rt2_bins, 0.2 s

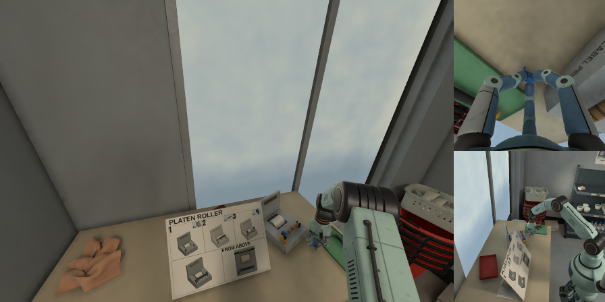R 473 -374 877, -1 -1 -100, 93 36 -1, 13, tips 0 -13 146, 13 8 146, -13 8 146. Base. Camera 58 187 1609, 89 -23 -39, -25 -97 0

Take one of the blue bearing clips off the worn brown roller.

0 128 129 135 128 128 128 212 128 122 128 133 131 128 123 131 128 128 128 128
